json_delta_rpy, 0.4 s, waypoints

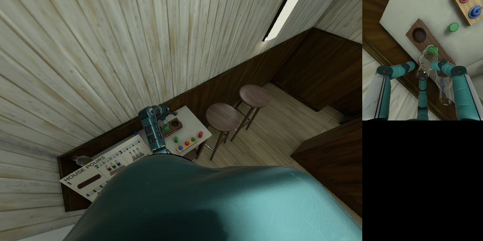R 547 -102 1017, 23 -11 -97, -44 87 -20, 41, tips 0 -28 152, 24 14 152, -25 15 152. Base. Camera 92 -28 1715, 47 -22 -85, -41 -91 0

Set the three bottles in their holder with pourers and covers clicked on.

{"arm": {"position": {"x": 0.0, "y": 0.0, "z": 25.0}, "rotation": {"roll": 0.0, "pitch": 0.0, "yaw": -0.5}, "grip": 0.31, "thumb": {"thumb_x": 0.0, "thumb_y": -3.4, "thumb_z": 0.0}, "index": {"index_x": 3.1, "index_y": 2.0, "index_z": 0.0}, "middle": {"middle_x": -2.0, "middle_y": 1.0, "middle_z": 0.0}}}
